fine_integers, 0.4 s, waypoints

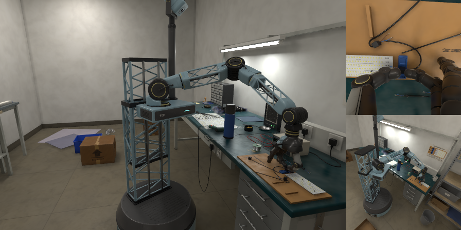R 761 310 36, 0 1 -100, -89 46 0, 7, tips 0 -18 158, 30 95 176, 0 12 160, -30 95 176. Base. Camera 1114 -715 548, -76 60 -25, 62 78 0
76134,30965,3559,-16339,26790,71,699,0,-1801,15846,3034,9453,17641,0,1228,16029,-3035,9496,17583,0,0,0

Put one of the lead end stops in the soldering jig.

76127,30964,3522,-16336,26787,76,2002,0,-2503,15856,3034,10553,17041,0,2096,16039,-3034,10596,16983,1,0,0
